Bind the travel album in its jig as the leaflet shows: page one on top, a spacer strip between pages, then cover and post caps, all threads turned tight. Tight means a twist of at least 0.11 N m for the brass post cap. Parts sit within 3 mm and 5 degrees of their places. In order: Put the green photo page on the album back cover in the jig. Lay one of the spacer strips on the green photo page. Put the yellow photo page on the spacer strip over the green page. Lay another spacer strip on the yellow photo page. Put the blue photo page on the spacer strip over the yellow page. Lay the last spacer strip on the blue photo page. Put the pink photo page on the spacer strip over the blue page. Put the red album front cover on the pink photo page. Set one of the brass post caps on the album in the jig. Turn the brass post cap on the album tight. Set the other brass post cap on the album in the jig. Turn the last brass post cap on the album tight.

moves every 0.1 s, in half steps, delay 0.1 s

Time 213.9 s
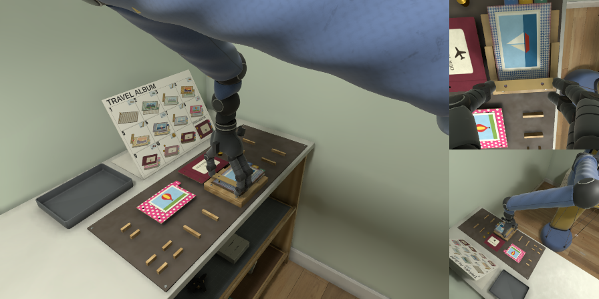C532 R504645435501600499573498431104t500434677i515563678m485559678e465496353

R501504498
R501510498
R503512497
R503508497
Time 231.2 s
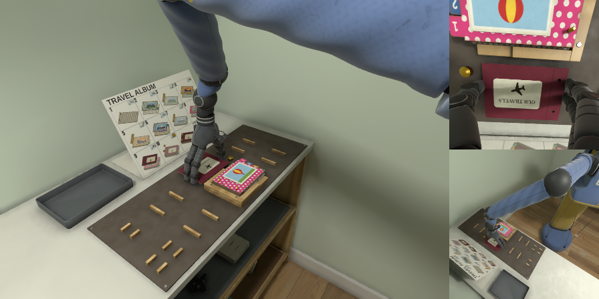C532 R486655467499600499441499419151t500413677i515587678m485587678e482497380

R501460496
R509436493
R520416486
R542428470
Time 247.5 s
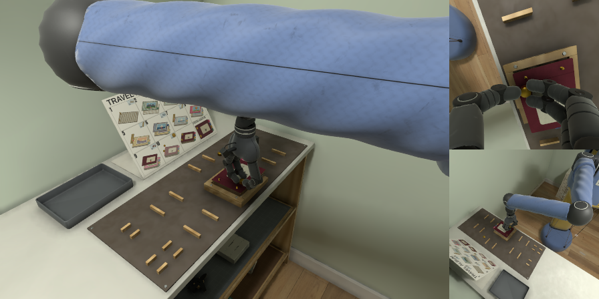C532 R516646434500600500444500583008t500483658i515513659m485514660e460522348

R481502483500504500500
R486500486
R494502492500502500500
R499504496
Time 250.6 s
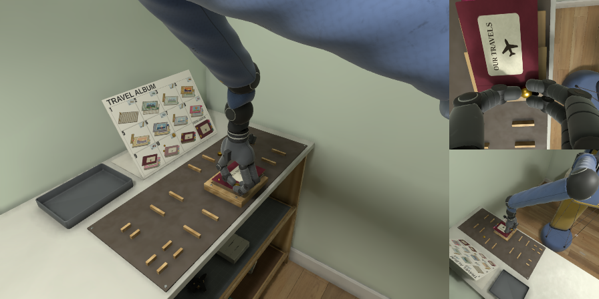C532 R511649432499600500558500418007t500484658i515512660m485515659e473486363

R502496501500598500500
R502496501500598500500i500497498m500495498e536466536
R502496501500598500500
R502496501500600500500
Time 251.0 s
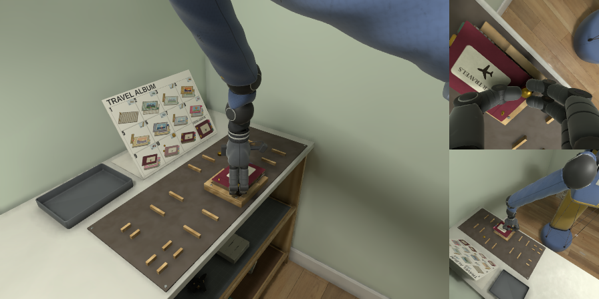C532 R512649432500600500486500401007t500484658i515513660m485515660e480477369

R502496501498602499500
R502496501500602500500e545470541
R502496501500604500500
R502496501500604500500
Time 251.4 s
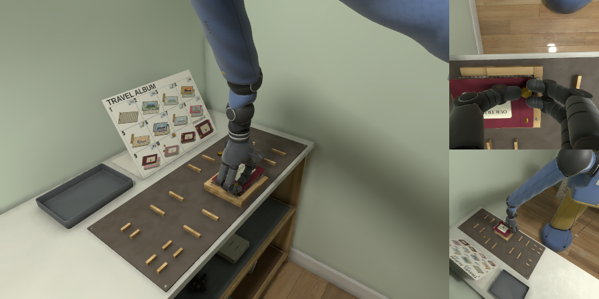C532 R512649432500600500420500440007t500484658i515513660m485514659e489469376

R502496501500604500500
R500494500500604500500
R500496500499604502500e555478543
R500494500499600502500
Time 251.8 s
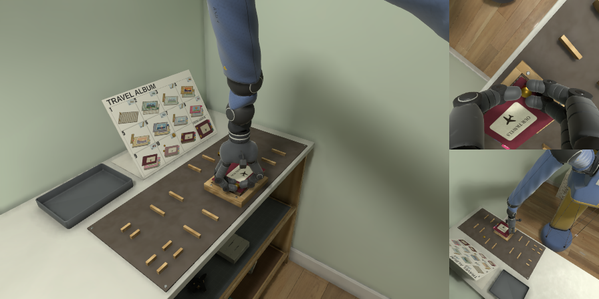C532 R512649431500600500401500514007t500483658i515513660m485513659e500463383

R502494501500568500500
R502496501500526500500
R502494501500506500500
hold
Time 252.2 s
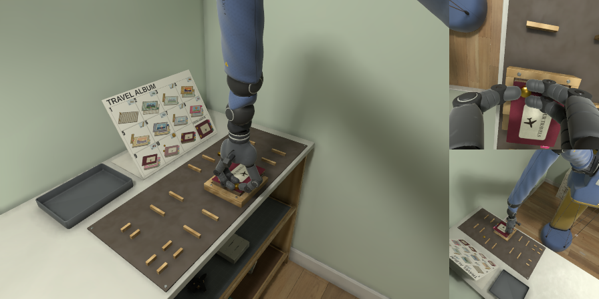C532 R512650431500600500415500552007t500483658i515512660m485513659e504461386

hold
R501496503m500498499
Rt500501500i500499500m500499500
Rt500499500i500501500m500501500
Rt500498500i500502500m500502500
Rt500497500i500504500m500503500
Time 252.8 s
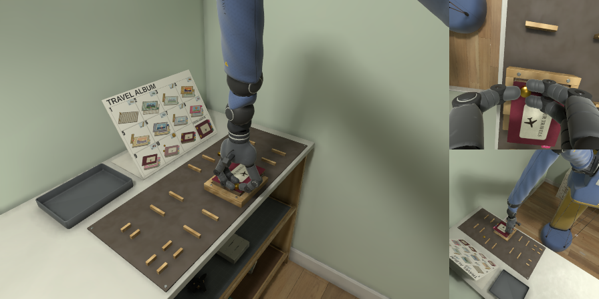C532 R512649431500600500415500553009t500482658i515513660m485514659e504461386

Rt500497500i500504500m500504500
hold
Ri500502500
R503496497500496500500t500501500
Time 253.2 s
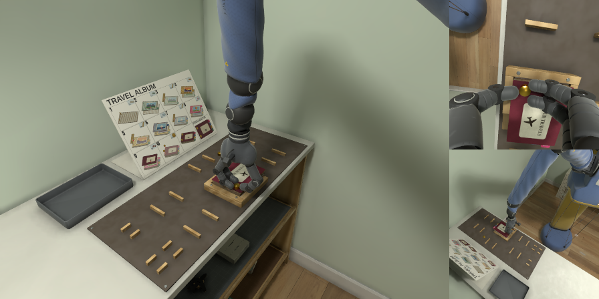C532 R512649432500600500415500553016t500479658i515517660m485517659e504461386

R501496498500464500500
R498496499500422500500e462524480
R499496497502400501500i500499500
R501496498502396501500i500501500
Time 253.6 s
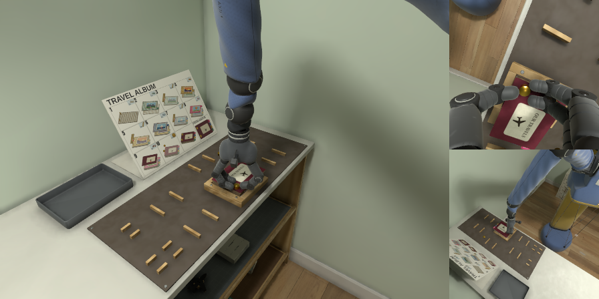C532 R512649432500600500400500506015t500480659i515518660m485518659e497464381

R501496498501398498500m500501500e454538473
R501498498501400498500
R503498499500402500500
R499496497500402500500
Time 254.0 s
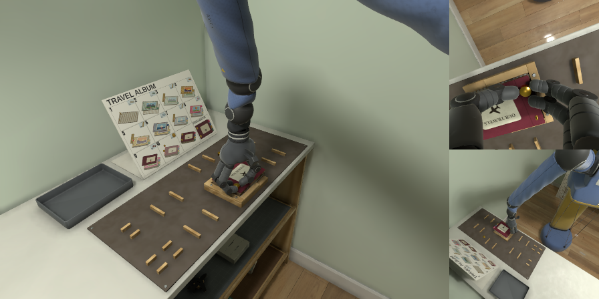C532 R512649432500600500424500435016t500480659i515519660m485518660e487471373

R501496498500400500500e463542478
R501498496500400500500
R501498498500400500500
R501498498500402500500m500501501e471544481
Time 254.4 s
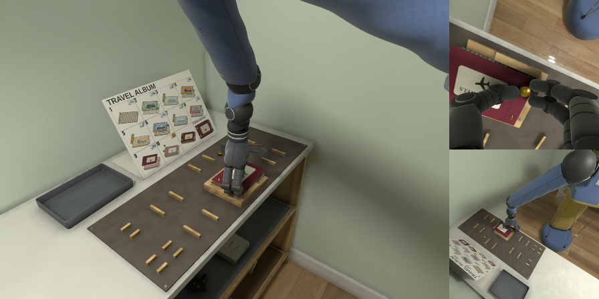C532 R512649432500600500491500400016t500480659i515519660m485518660e478479366

R501496498502402501500
R501496498502402501500
R499498496500402500500e476546483
R499498497500402500500
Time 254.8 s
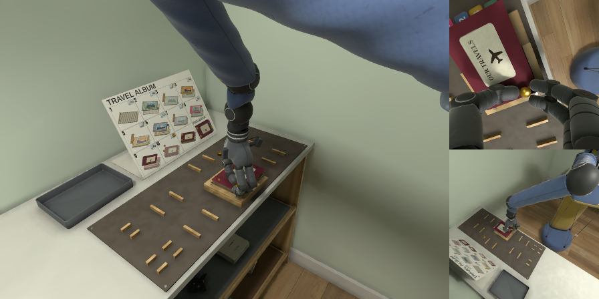C532 R511649432500600500561500421017t500480659i515519660m485519660e471487361

R501496498500402500500
R501496496500400500500e481546487
R501498496500400500500
R501498496500402500500
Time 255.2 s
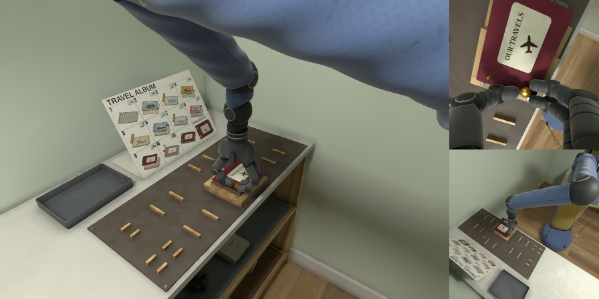C532 R511649432500600500599500485017t500480659i515519660m485519660e466497355

R501496496500402500500e488546492
R501496496499402502500
R503498497499402502500
R503498497500402500500e489546490
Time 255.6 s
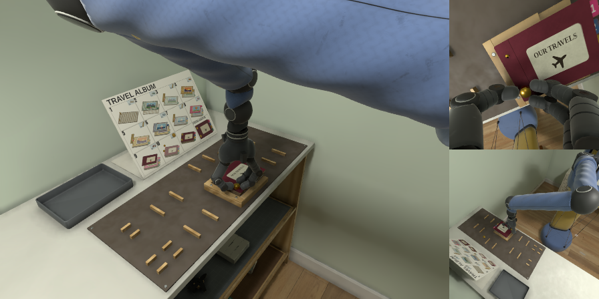C532 R511649432500600500583500556017t500480659i515519660m485519660e462506351

R503498497500402500500
R503496497502404501500
R503498497500404500500e494540494
R503496497500406500500
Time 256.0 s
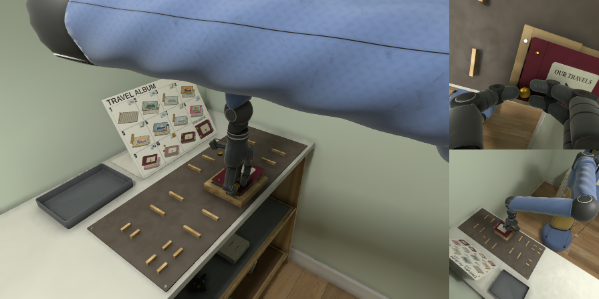C532 R511649431501600500522500598017t500480659i515519660m485519660e460514347

R504496499500406500500
R503498499500406500500
R503498499499410502500
R503498499499442502500t500499500
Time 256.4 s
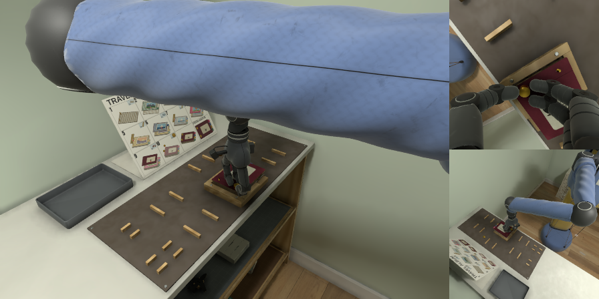C532 R512649431500600500453500588017t500480659i515519660m485519660e459523345

R501496498500480500500e502502507
hold
hold
R503496499
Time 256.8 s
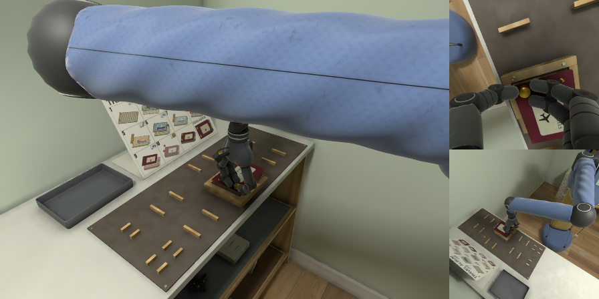C532 R512649431500600500445501584017t500479659i515519660m485519660e459523345

Rt500504500i500496500m500496500
R503498499t500505500i500495500m500495500
R503498499t500505500i500495500m500495500
R502498501t500499500i500495500m500494500
Ri500499500m500495500
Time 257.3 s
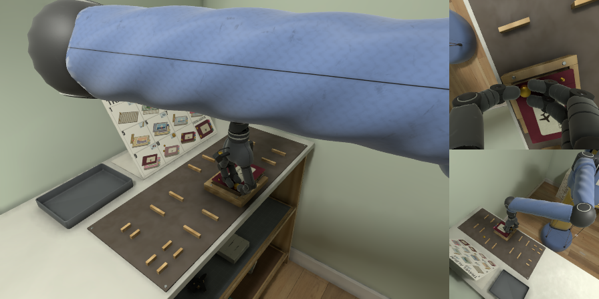C532 R512649431500600500445501584010t500482659i515515661m485514660e459523345

Rm500494499
Rt500502499i500498499m500499499
Rt500505498i500496498m500499498
R501498496500504500500t500507497i500495498m500498498
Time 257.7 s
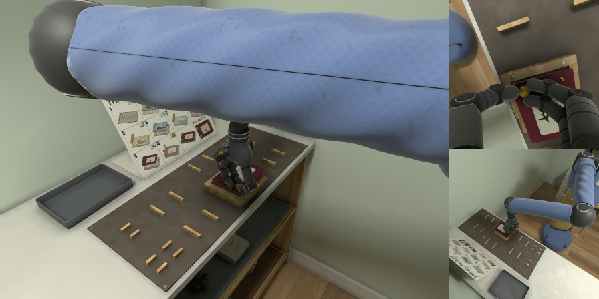C532 R512649432500600500446501584009t500481659i515513660m485511660e459523345

R501498498500536500500t500507497i500495497m500497498
R501496498500574500500e505474515
R501496498502592501500
R500496500500596500500
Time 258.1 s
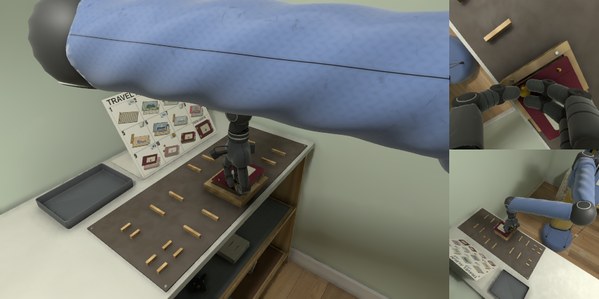C532 R512649431500600500489500599007t500482658i515512660m485510659e459518347

R498496499500594500500e513468524
R498496499500596500500
R500496500502596501500
R499496502500598500500e515466524
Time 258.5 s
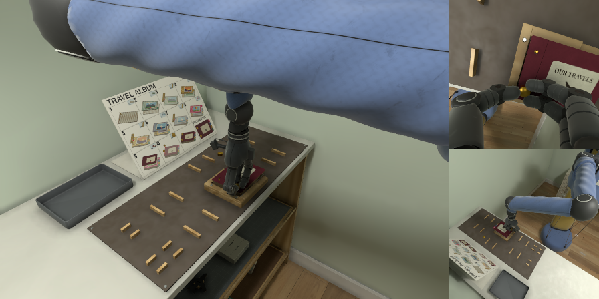C532 R512649431500600500557500582007t500482658i515512660m485510659e461510349

R499496502500598500500
R499496502500600500500
R499496502500600500500e517464525
R499496502500600500500
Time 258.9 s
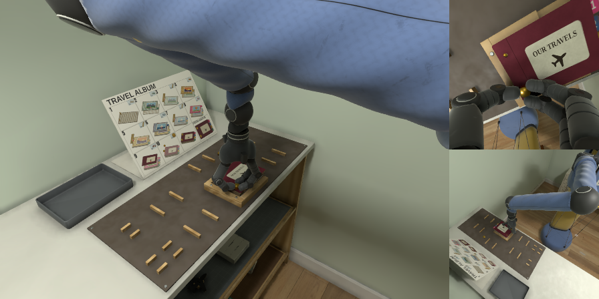C532 R512649431500600499598500521007t500482658i515512660m485511659e464502354

R501496503502600501500e520460526
R501496503502602501500
R503496503500600500500
R503496503500600500500e525464530
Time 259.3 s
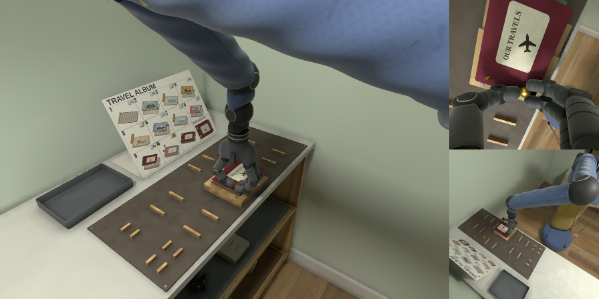C532 R511649432500600500585500448006t500483658i515513660m485511659e469492358

R503496503500600500500
R504496501500600500500i500494498m500496499
R504496501500600500500e532464535
R504496499500600500500
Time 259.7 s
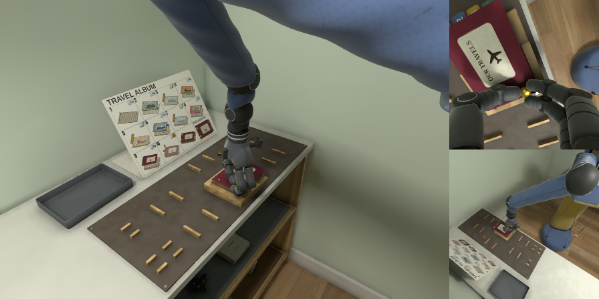C532 R512649432500600500526500403006t500483658i515513660m485511660e475483364

R504496499500600500500
R504498499500600500500
R504498499500600500500e541470540
R503496499499600502500
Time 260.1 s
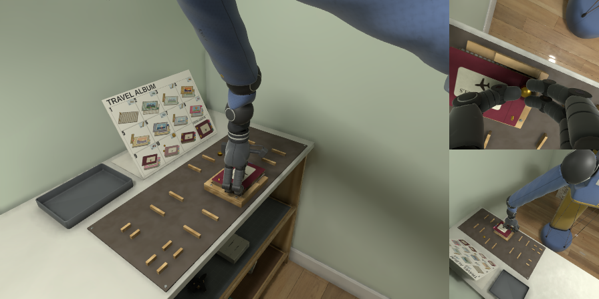C532 R512649432500600500453501412006t500484658i515513660m485511660e482475370

R503496497499602502500
R503498497498600499500
R501496498498600499500
R501496498500602500500e550476543
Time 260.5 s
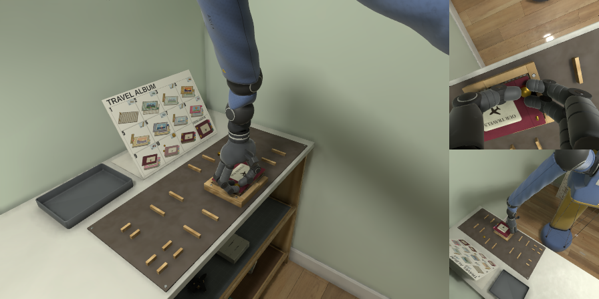C532 R512649432500600500405500469006t500484658i515513660m485511660e491468377

R501498498500604500500i500493496m500495498
R501498498499604502500
R501496498499596502500
R501496498500560500500
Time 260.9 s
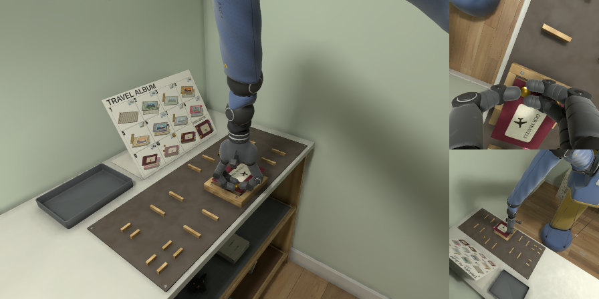C532 R512650431500600500410500544006t500483658i515512660m485510660e503461385

hold
R501496498500504500500
hold
hold
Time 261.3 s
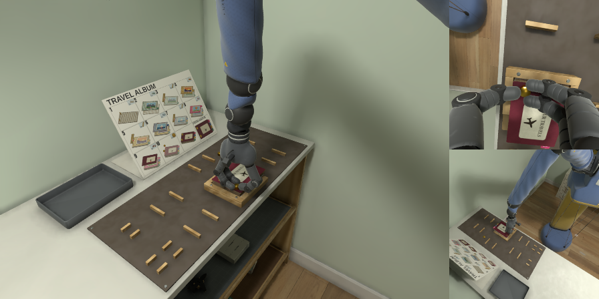C532 R512650431500600500415500553006t500483658i515512660m485510660e504461386

Rt500504499i500495498m500498499
R503494499500492500500t500501500i500498500m500499500
R502494501500454500500t500499500i500501500m500501500
R502496501502416501500t500498499i500502499m500502499
R500496500502398501500t500497500i500503499m500504500e456534476
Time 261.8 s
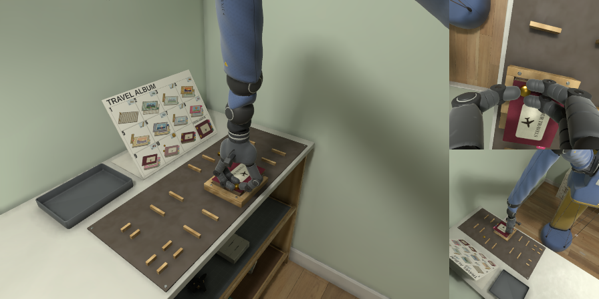C532 R512649431500600500405500531008t500481658i515514661m485510660e498463382

R501496498500396500500t500496500i500503499m500505500
R503498499500396500500t500497500
R501498498500398500500t500499500
R501496498501400498500t500502500i500502500m500504500e460540475
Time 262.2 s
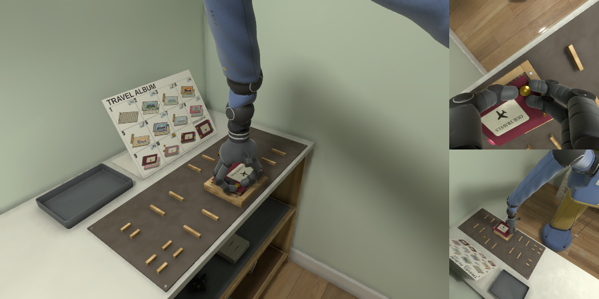C532 R512649432500600500411500455016t500478658i515517660m485515660e488470375

R501496498500402500500t500502500
R501496498500402500500
R503498499500402500500
R499498497500402500500e466544477
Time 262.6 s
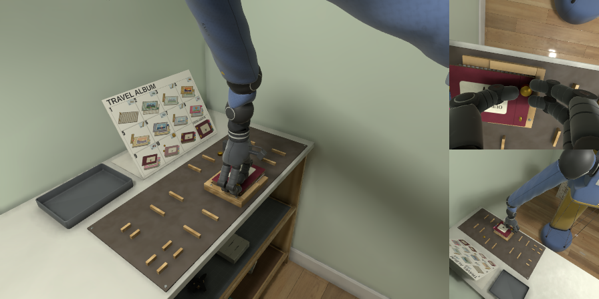C532 R512649432500600500466500406017t500480658i515519660m485519660e480477368

R499498497502402501500t500500501
R501496498502400501500e473544482
R501496498500400500500
R501498498500402500500
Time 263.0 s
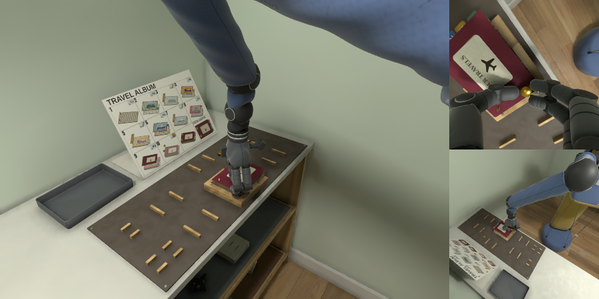C532 R512649432500600500541500409017t500479659i515519660m485519660e473486362

R501498498500402500500e476550483
R501496496500402500500
R503496497500402500500e483544488
R501498496502402501500
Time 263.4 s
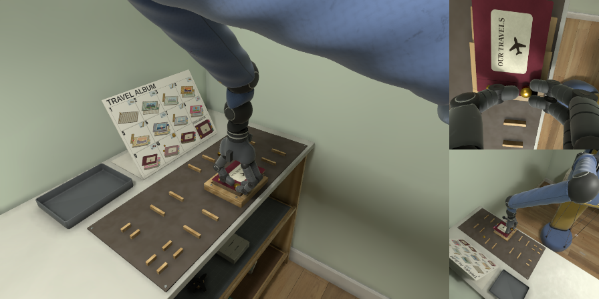C532 R512649432501600500592499461017t500479659i515519660m485519660e467495356

R501498496499400502500
R501496496500402500500e488544492
R503498499500402500500
R503498497500402500500
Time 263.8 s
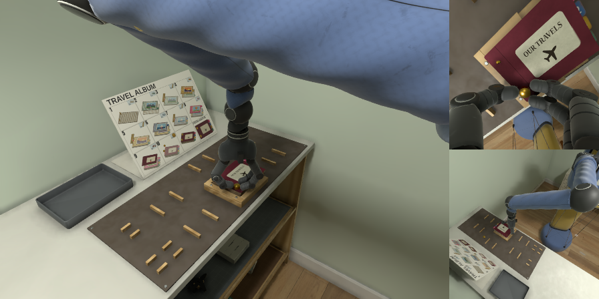C532 R511649432500600500594500535017t500480659i515519660m485519660e463504352

R503496497500402500500e492546493
R502496494500402500500
R503498497500406500500
R503498497499406502500e493538495
